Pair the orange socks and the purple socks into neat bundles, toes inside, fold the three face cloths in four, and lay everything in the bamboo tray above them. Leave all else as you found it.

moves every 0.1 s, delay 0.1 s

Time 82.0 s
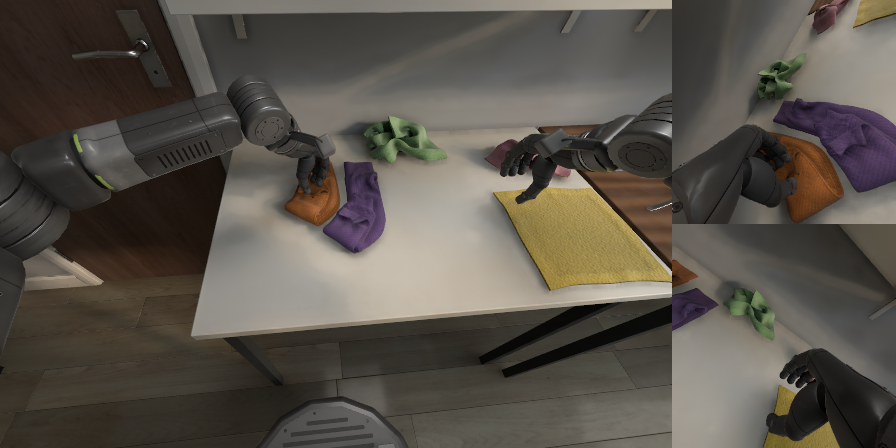C552 R588590344500600508498492600052t515513624i521580625m504580625r487581622l472583609e635555253 L490602357497600495449494414030t515476625i521431625m504430625r487431621l472428609e413554294 E495542

L499498516505490498500r500496500
L499498518505489498500e508498504
L499498519505488498500
L499498519504487497500
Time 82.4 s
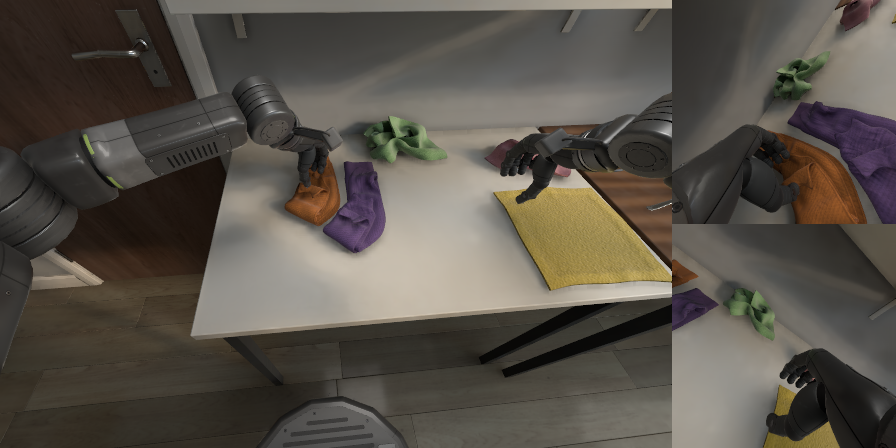C552 R588590344500600508498492600052t515513624i521580625m504580625r487581622l472583609e635555253 L489602364500600501462501408036t515479625i521428625m504428625r487427621l472425609e415553295 E495542

L500498518504487498500
L500499518503487499500
L500500518502487500500
L500500517501486499500
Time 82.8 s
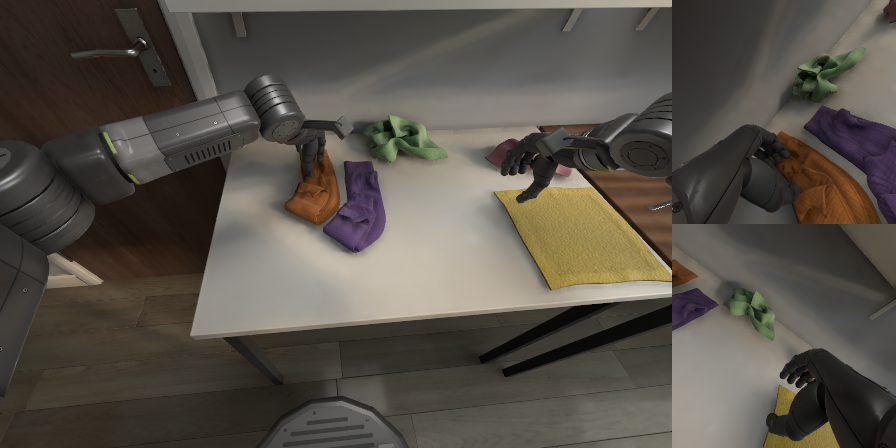C552 R588589344500600508498492600052t515513624i521580625m504580625r487581622l472583609e635555253 L490602372501600505479505402036t515479625i521428625m504428625r487427621l472425609e420554297 E495542

L500501516501486499500
L500502514501487500500
L500504513500488500500
L500505511500488500500
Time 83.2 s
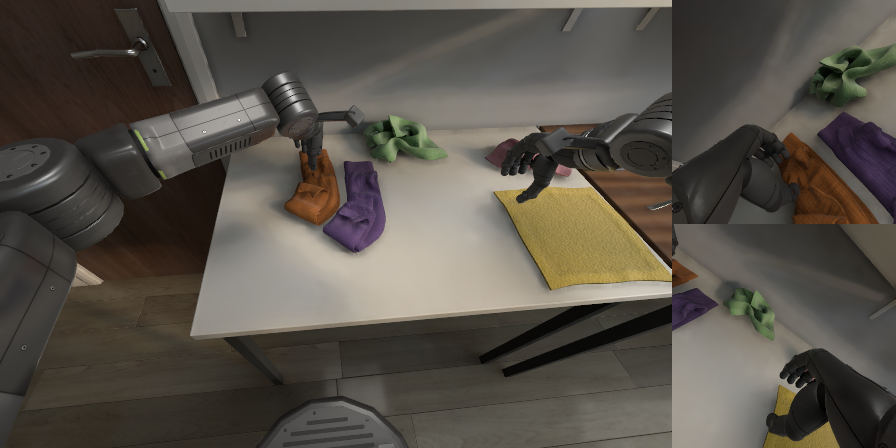C552 R588589344500600508498492600052t515513624i521580625m504580625r487581622l472583609e635555252 L490603378501600505497505400036t515479625i521428625m504428625r487427621l472425609e428555299 E495542

L500504510500489500500
L500504508500490501500
L500502505500493500500
hold
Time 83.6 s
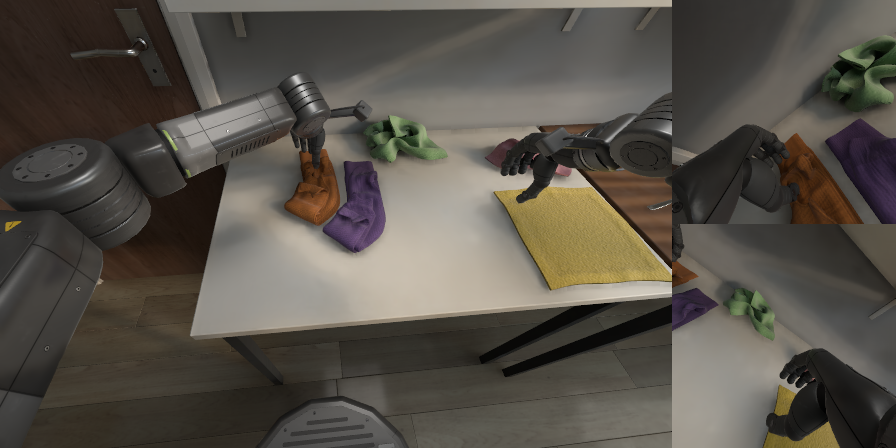C552 R587589344500600508498492600052t515513624i521580625m504580625r487581622l472583609e634555252 L491605382500600505510505401036t515479625i521428625m504428625r487427621l472425609e434555300 E495542

L498499500501499500500
hold
hold
L500501503499500500500t500497500i500503500m500502500r500503500l501503500
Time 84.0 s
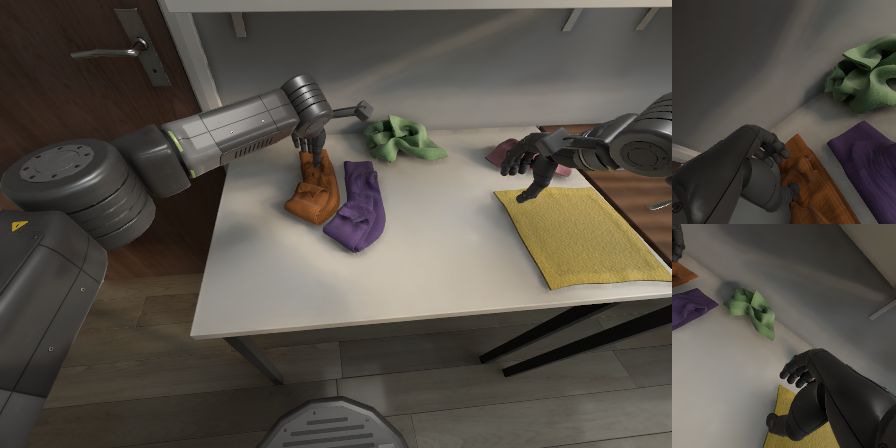C552 R587589344500600508498492600052t515513624i521580625m504580625r487581622l472583609e634555252 L490605382500600506511506401036t515479625i521428625m504428625r487427621l472425609e434555300 E495542

L500502508498500500500t500495499i500502500m500501500
L501504510497500500500t501489498i500505499m500502500
L500505509497500500500t500498500i500501500m499500500
L500507505t500496499i500503499m500501499e513501501
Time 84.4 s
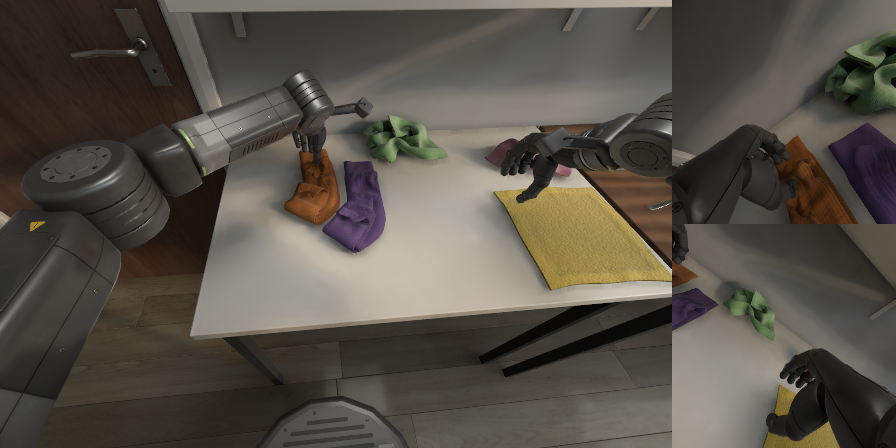C552 R587590344500600508498492600052t515513624i521580625m504580625r487581622l472583609e634555252 L491607386500600502511502401025t516471623i521432625m504429625r487430621l473428609e440556301 E495542

L498509501499500500500t499505501i500499500m500501500
L499509499499500500500
L499509499
hold
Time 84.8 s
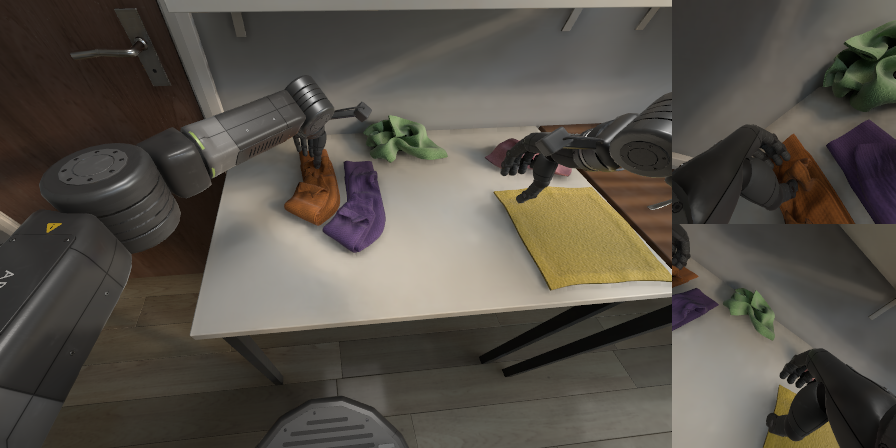C552 R587589344500600508498492600052t515513624i521580625m504580625r487581622l472583609e634555252 L491611386500600500511500401030t515475624i521431625m504430625r487430621l473428609e442558301 E495542

L499501499
hold
hold
L499499498t500495500i500503500m500504500r500505500l500505500
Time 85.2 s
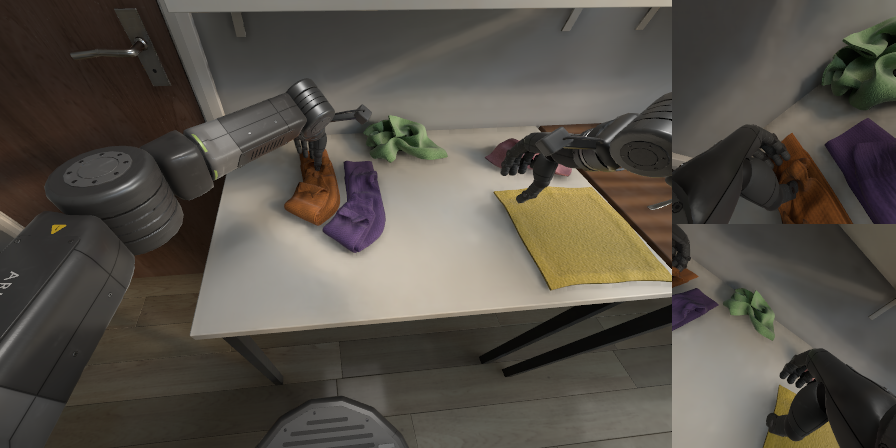C552 R587589344500600508498492600052t515513624i521580625m504580625r487581622l472583609e634555252 L491612386500600500511500401030t515476624i521431625m504430625r487430621l473428609e442558301 E495542

L499499497
L499499496t500495500i500503500m500505500r500505500l500505500
L499499496t500496500i500504500m500505500r500505500l500505500
L499499496500500499500t500496500r500505500l500505500
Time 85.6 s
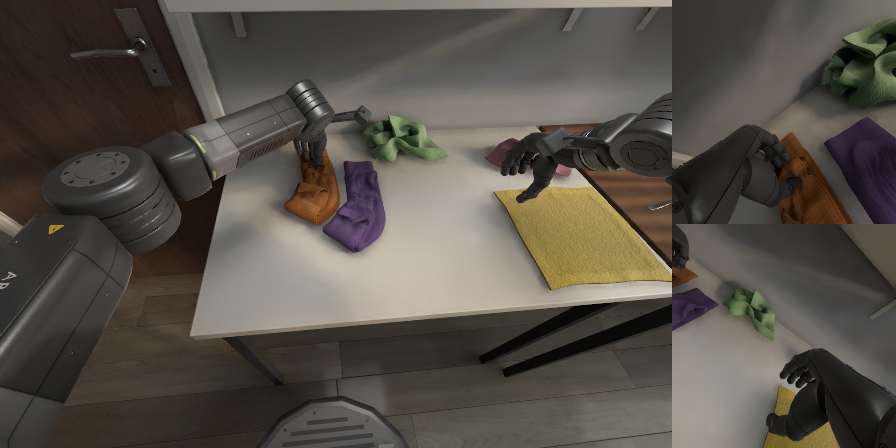C552 R587589344500600508498492600052t515513624i521580625m504580625r487581622l472583609e634555252 L491612386500600500511500401020t515470624i521435625m504436625r487436621l473434609e441558301 E495542

L499499496t500496500i500504500m500505500r500505500l500505500
L499499496t500496500i500504500m500505500r500505500l500505500
L500498496t500496500m500505500r500505500l500505500
L499498496t500496500i500504500m500505500r500505500l500505500
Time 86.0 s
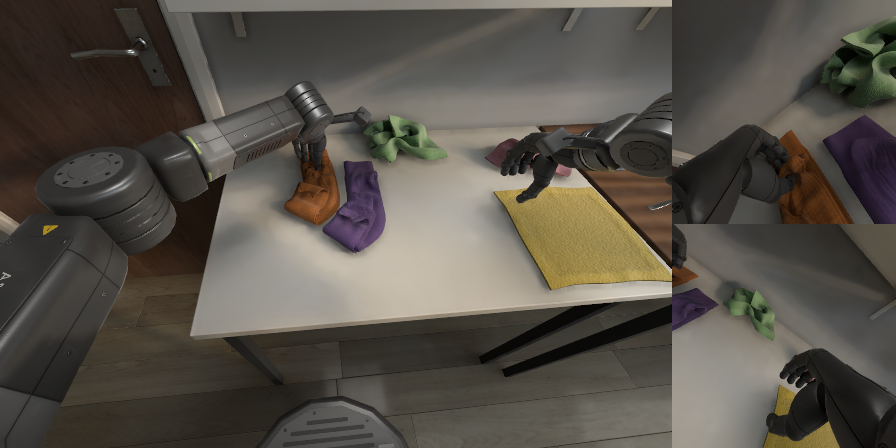C552 R587589344500600508498492600052t515513624i521580625m504580625r487581622l472583609e634555252 L491612384500600500511500401010t515465624i521440625m504442625r487443622l472441609e439558300 E495542

L499498496t500495500i500504500m500505500r500505500l500505500
L499499497t500495500i500504500m500505500r500505500l500505500
L499499497t500495500i500504500m500505500r500505500l500505500
Lt500494500i500505500m500505500r500505500l500505500
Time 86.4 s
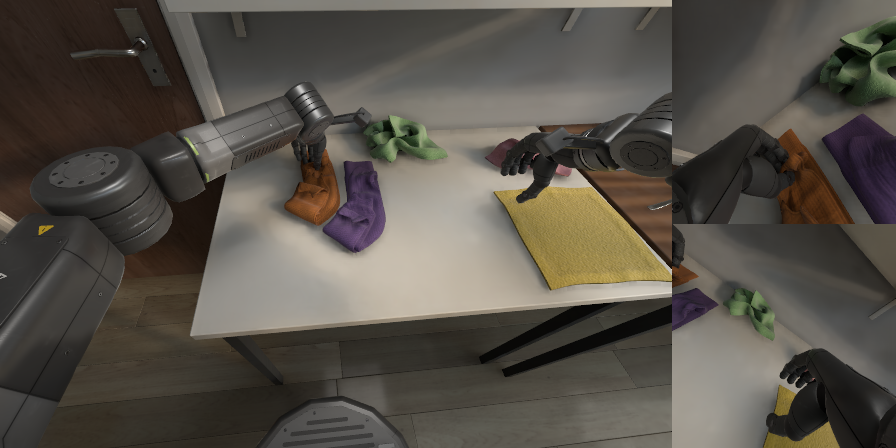C552 R587589344500600508498492600052t515513624i521580625m504580625r487581622l472583609e634555252 L491612384500600500511500401002t515462625i521443625m504446626r487449622l472447609e438558300 E495542

Lt500493499i500505500m500506499r500504500l500504500
Lt500494499i500506500m500507499
Lt500497498i500508498
Lt500495498m501504498
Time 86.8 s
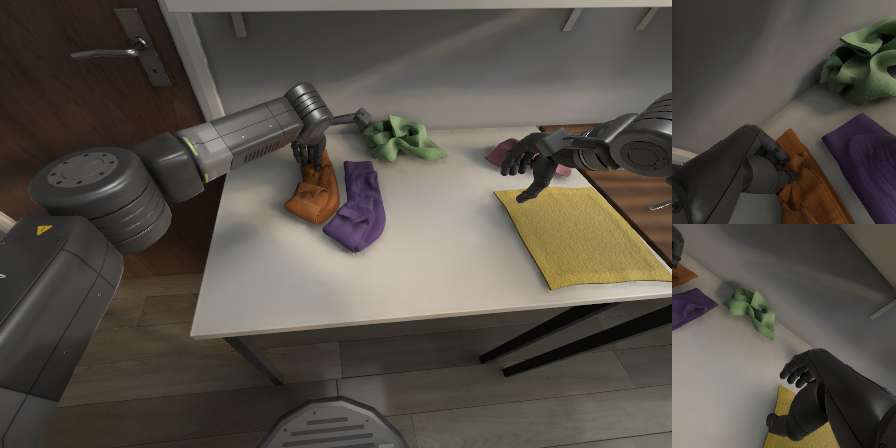C552 R587589344500600508498492600052t515513624i521580625m504580625r487581622l472583609e634555252 L490612383500600500511500401000t515463626i521446626m503449627r487453622l472451609e438558300 E495542

Lt501482494i499509496m501506496
Lt502470489i498513495m501508495
Lt503463483i498517492m501511494
hold
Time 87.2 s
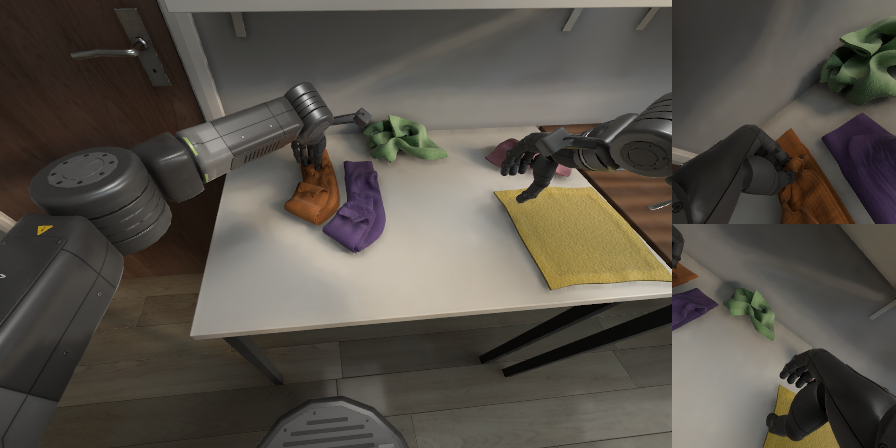C552 R587589344500600508498492600052t515513624i521580625m504580625r487581622l472583609e634555252 L490612383500600500511500401000t515461626i520447626m503450626r487453622l472451609e438558300 E495542

Lt504465484i499519492
hold
hold
hold
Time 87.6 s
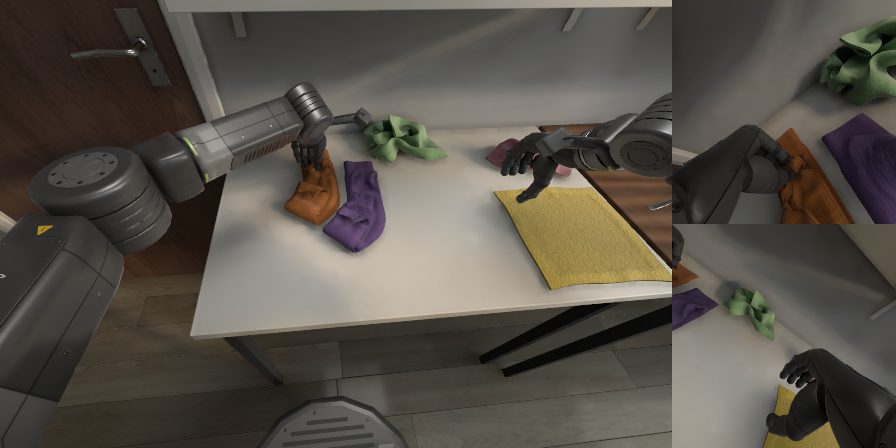C552 R587589344500600508498492600052t515513624i521580625m504580625r487581622l472583609e634555252 L490612383500600500511500401000t516459625i524446627m503451626r487453622l472451609e438558300 E495542

hold
hold
hold
L500498498
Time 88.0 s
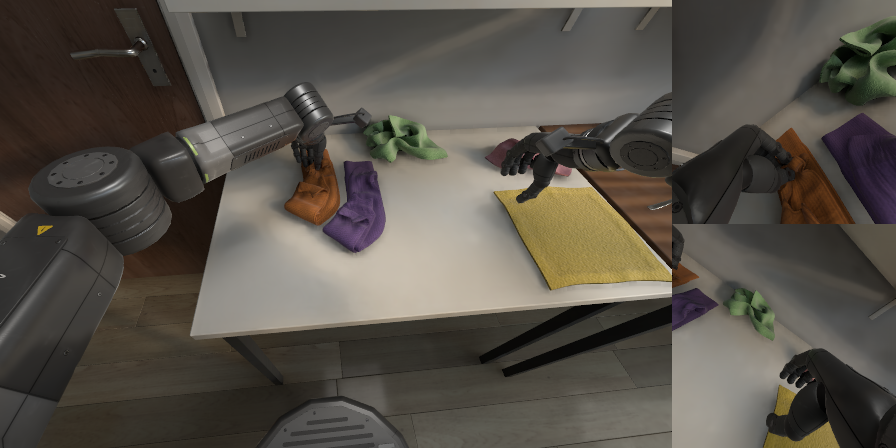C552 R587589344500600508498492600052t515513624i521580625m504580625r487581622l472583609e634555252 L490612383500600500511500401000t516459625i524446627m503451626r487453622l472451609e438558300 E495542

L499494497501500500500
L499489495503501500500
L498486493505501501500
L498484492507502501500
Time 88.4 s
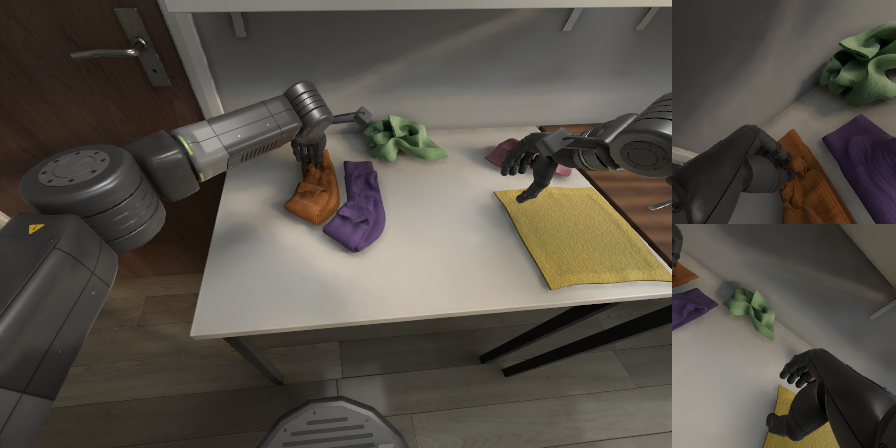C552 R587589344500600508498492600052t515513624i521580625m504580625r487581622l472583609e634555252 L490609382500600503510503401000t516459625i524446627m503451626r487453622l472451609e435557300 E495542

L498484491507502501500
L499485489508502500500
L499487486509503500500e482492497
L498487484509504501500
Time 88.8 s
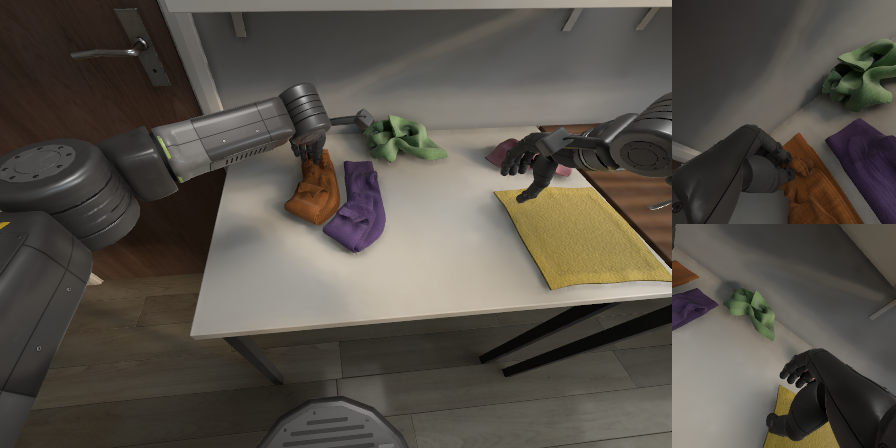C552 R587589344500600508498492600052t515513624i521580625m504580625r487581622l472583609e634555252 L490603379499599515507515401000t516459625i524445627m503451626r487453622l472451609e428554299 E495542

L497487482510504501500
L497489479511504500500
L497492478511505500500
L497494479510505500500
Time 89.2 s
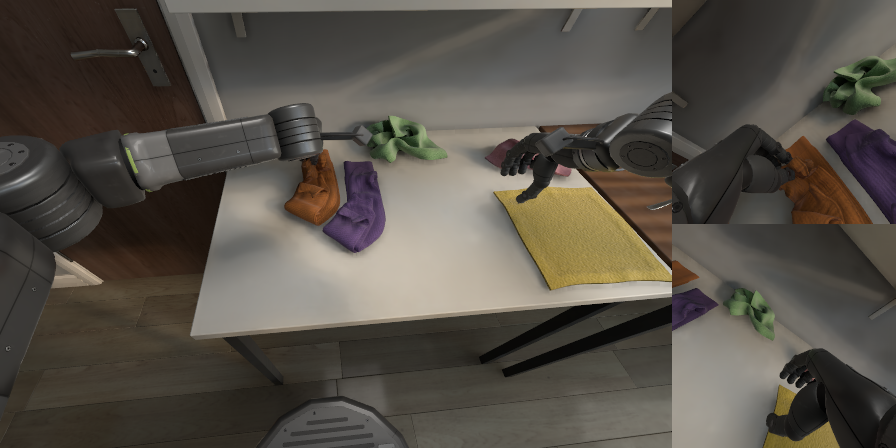C552 R587590344500600508498492600052t515513624i521580625m504580625r487581622l472583609e635555253 L489599372500596529501529404000t516459625i525445627m503451626r487453622l472451609e419553297 E495542

L498497480510505500500
L498500481509505499500
L497502482509506499500
L496502484509506499500e485506493
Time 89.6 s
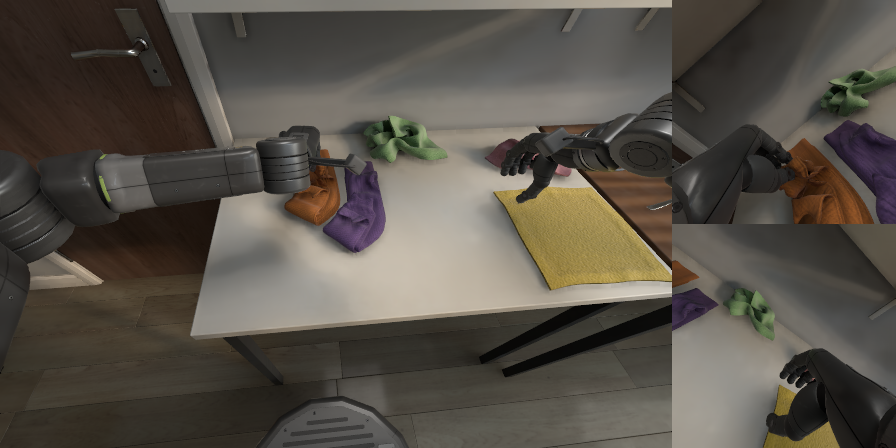C552 R588590344500600508498492600052t515513624i521580625m504580625r487581622l472583609e635555253 L489599365503591541495541409000t516459625i525445627m503451626r487453622l472451609e412556294 E495542

L497504485508506500500
L497505486507505500500
L497505488506505499500
L498504490505504499500
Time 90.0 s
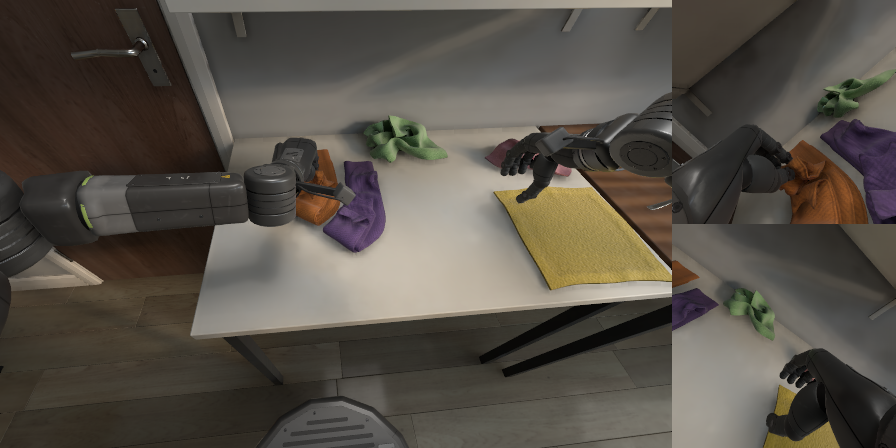C552 R588590344500600508498492600052t515513624i521580625m504580625r487581622l472583609e635555253 L488600360507586550488550414000t516458625i525445627m503451626r487453622l472451609e407559291 E495542

L498503494
L499501497501501500500
hold
hold
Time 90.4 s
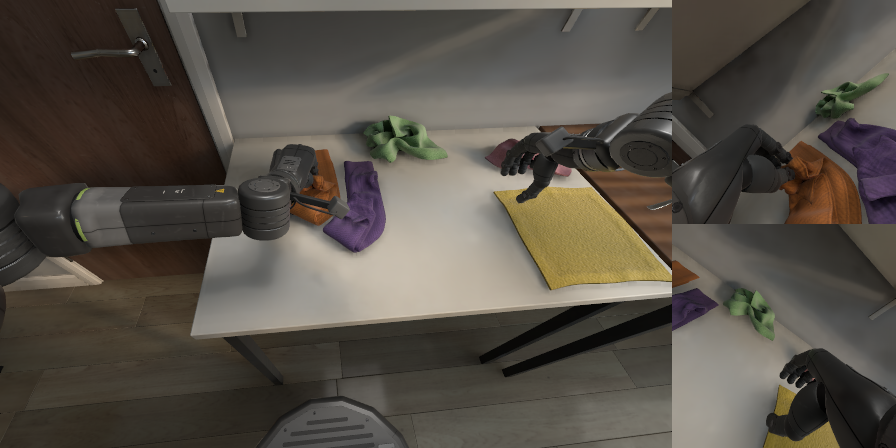C552 R588589344500600508498492600052t515513624i521580625m504580625r487581622l472583609e635555253 L488602359508585552487552416000t516458625i525445627m503451626r487453622l472451609e405560290 E495542

hold
L498500495502501499500
L497500492504502499500
L496502488506502499500
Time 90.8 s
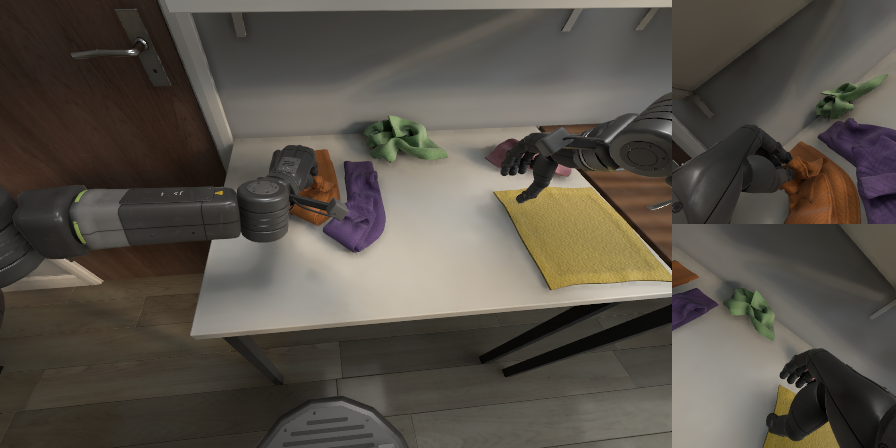C552 R588590344500600508498492600052t515513624i521580625m504580625r487581622l472583609e635555253 L488602358509584554486554417000t516458625i525445627m503451626r487453622l472451609e404561289 E495542

L495503488507502499500
L496504487507503499500e491508493
L496505487506503498500e491507493
L496505487506503498500
